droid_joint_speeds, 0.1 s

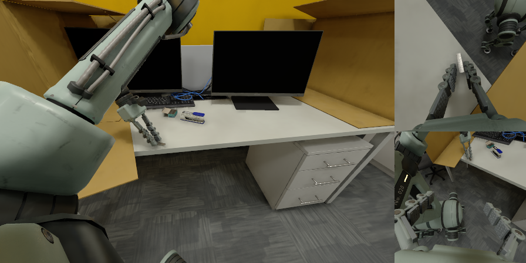R joints 64 50 -18 127 -54 91 12, 343 -87 1017, -8 77 -63, 93 -17 -32, 116. L joints 121 10 116 103 69 86 -169, 405 463 763, 17 -47 -86, -94 -34 0, 20. Torso joints 230. Camera 139 53 1108, 66 50 -56, 60 -80 0

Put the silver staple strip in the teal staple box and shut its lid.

[0.00, 0.00, 0.00, 0.00, 0.00, 0.00, 0.00, 0.00, 0.00, 0.00, 0.00, 0.00, 0.00, 0.00, 0.00, 0.92, 0.000]
